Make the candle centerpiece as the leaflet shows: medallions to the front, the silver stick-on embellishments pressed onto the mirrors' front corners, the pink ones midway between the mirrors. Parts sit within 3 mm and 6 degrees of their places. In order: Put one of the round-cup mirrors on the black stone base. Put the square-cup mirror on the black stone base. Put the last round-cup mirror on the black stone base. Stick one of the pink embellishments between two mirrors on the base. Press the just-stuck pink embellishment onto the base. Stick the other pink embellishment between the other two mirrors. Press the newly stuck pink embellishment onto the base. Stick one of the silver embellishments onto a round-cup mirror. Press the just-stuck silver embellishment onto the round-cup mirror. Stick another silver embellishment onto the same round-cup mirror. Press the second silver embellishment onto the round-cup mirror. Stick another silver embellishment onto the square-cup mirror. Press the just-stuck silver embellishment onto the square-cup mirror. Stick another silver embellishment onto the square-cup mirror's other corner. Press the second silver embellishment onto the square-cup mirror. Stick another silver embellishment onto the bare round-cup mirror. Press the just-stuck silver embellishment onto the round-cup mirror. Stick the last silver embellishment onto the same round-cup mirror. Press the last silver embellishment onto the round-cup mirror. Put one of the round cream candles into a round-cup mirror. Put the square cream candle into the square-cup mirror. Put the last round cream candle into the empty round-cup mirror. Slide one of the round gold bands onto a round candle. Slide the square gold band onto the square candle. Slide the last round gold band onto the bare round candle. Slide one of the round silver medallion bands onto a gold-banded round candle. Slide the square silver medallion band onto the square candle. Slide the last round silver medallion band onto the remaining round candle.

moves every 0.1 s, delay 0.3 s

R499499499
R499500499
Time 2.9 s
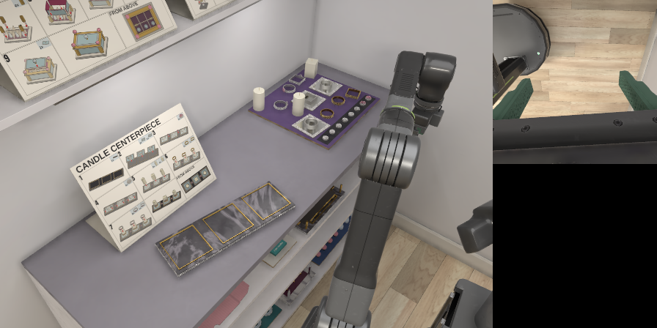C543 R616697480500600500554500584110e568638401

hold
Re500495501
Re500491501
Re500489501
Re501489501
Re501487502
Re501485502
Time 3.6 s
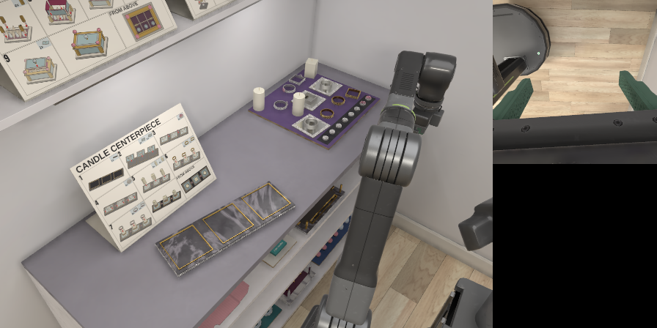C543 R616697480500600500554500584110e568635401

Re501483502
R499501499e501482503
Re501481503
R499500500e501481504
Re502481504
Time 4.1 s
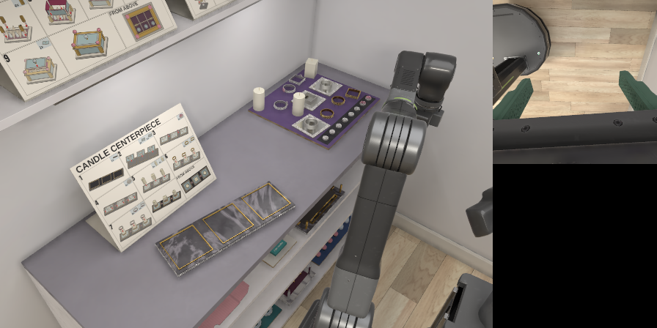C543 R616697480500600500554500584110e568626402

Re502481504
Re502481504
Re502482505
Re502482505
Re502482506
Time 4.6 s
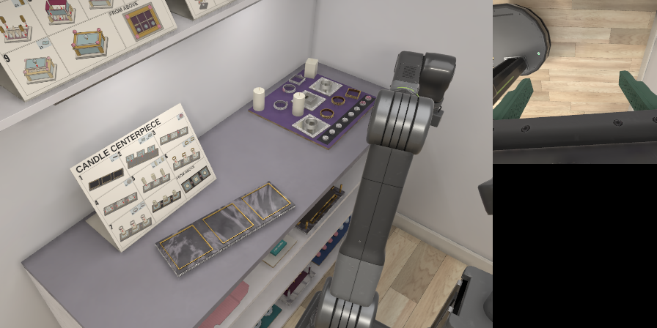C543 R616698480500600500554500584110e569615404

R499499499e502482506
Re503482506
Re502484506
Re502487505
Re502490504
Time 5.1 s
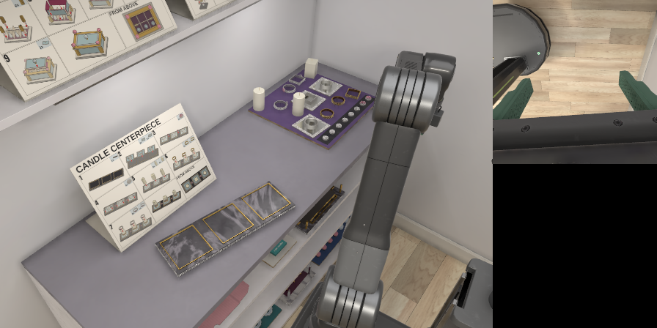C543 R616698480500600500554500584110e570605407

Re502492504
R499498499e501493503
Re501495502
hold
hold
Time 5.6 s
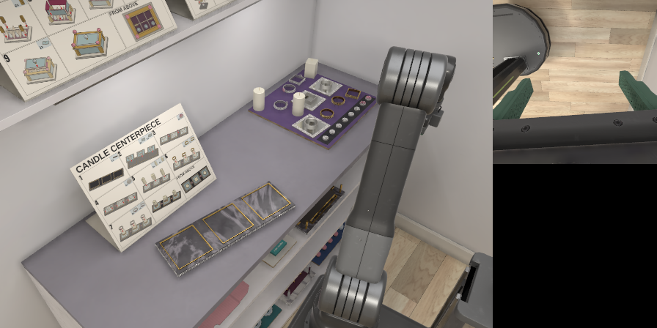C543 R616698480500600500554500584110e571599409

hold
hold
B500497500
B500489499
B501479497
B501468496
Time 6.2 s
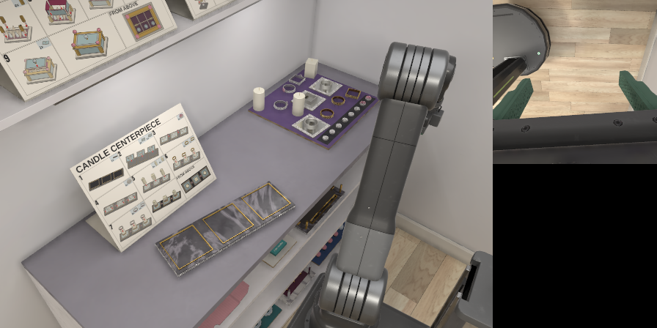C543 R616697480500600500554500584110e571599410

B501459496
B502451495
B502445494
B502440493
B502437493
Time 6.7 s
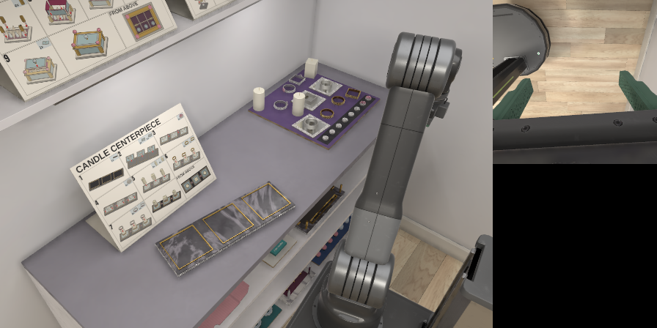C543 R626697493500600500555500583110e582599426

B502435493
B502436493
B502438493
B502442493
B502448494
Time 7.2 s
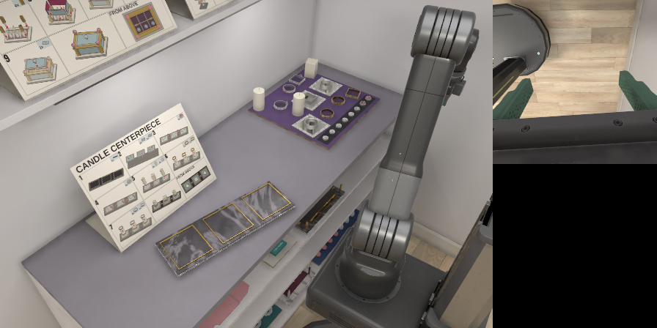C543 R645697518500600500557500582110e598599449

B501455495
B501463496
B501473497
B501483498
B500492499
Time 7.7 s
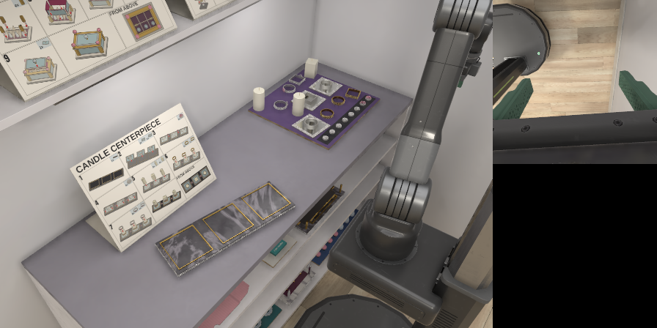C543 R666697544500600500560500580110e618599477

B501492499
B503482498
B505468496
B506457495
B507448495
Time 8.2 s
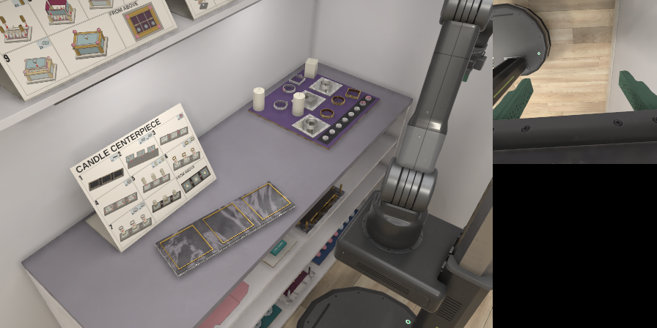C543 R671697549500600500560500580110e621599482

B508442494
B509440493
B509441493
B508445494
B506452495
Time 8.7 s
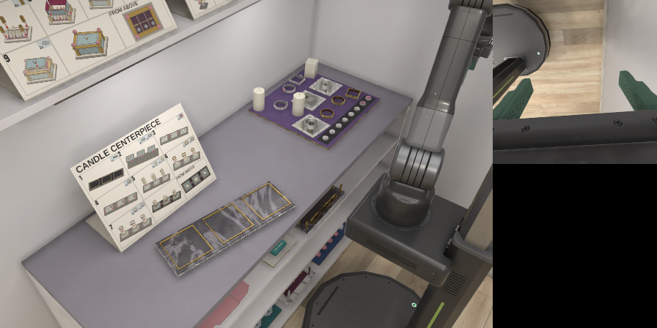C543 R687697574500600500562500579110e638599510

B505462496
B504474497
B502487499
hold
hold
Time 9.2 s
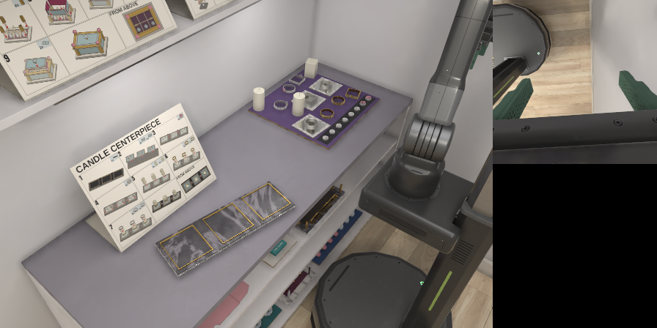C543 R703697595500600500563500577110e651599530

hold
hold
hold
hold
R498499500500500500460
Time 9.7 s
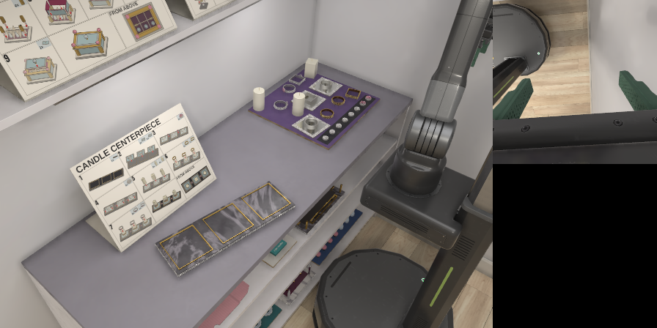C543 R704697596500600500563500577110e651599531

R492495504500500500460
R484493509500500500460
R473497517500500500467
R464505523
R459511526
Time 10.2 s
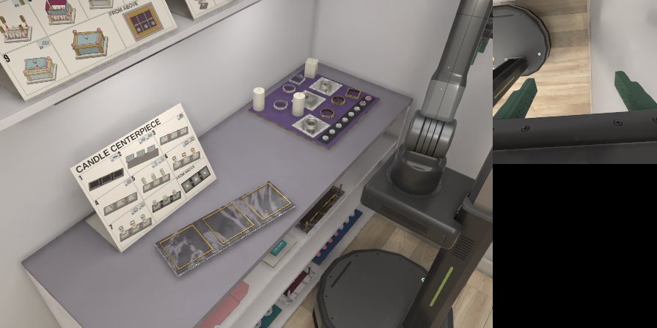C543 R701696599500600500563500577078e650599531

R457514527
R457515527
R458515526
R458515526
R458516526
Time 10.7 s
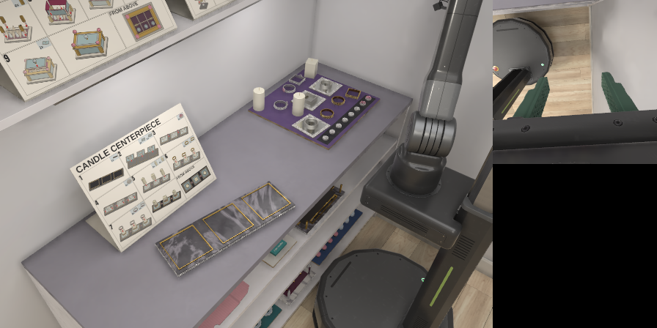C543 R681701612500600499563501577066e645600537

R458516526
R459515527501499500500
R459515527
R459516526
R458516526
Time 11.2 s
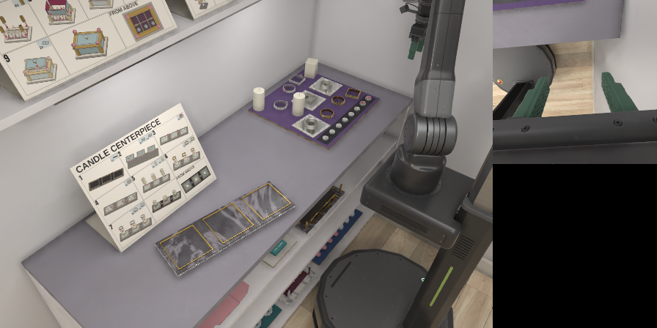C543 R656711628500600499563500578066e635607550

R458515526
R459515526
R459515526
R459515526
R459515526
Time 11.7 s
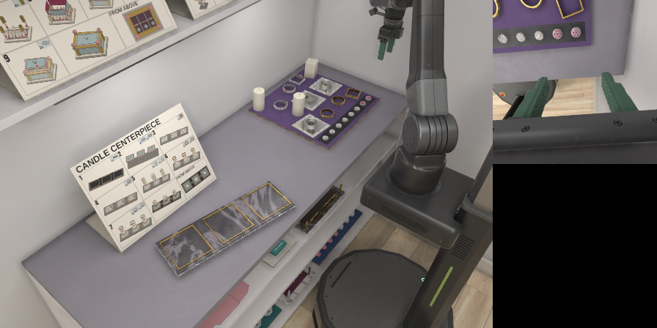C543 R632720643500600499563500578066e624616563

R459516526
R459516526
R459515525
R460516525
R462517524
